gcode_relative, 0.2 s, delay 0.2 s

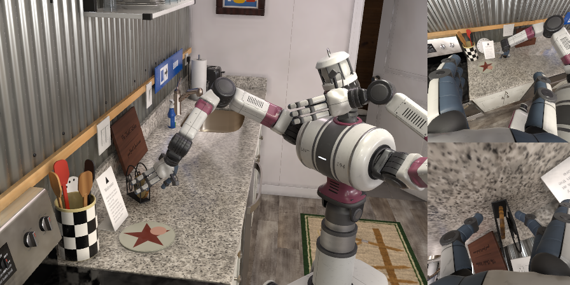R 612 -455 1003, 18 -47 -86, 98 5 18, 58, tips 0 -38 145, 23 101 130, 0 37 146, -23 100 132. L 403 82 1423, 44 -83 -35, -89 -44 -7, 126, tips 0 76 145, 23 -74 147, 0 -74 147, -23 -74 147. Camera 1445 1022 1819, -56 -75 -35, -80 59 3

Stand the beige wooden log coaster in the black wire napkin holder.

T1 G91 G1 X-12.7 Y-0.2 Z11.0 A0.0 B0.0 C0.0 S59.5
T2 G91 G1 X0.0 Y0.1 Z0.0
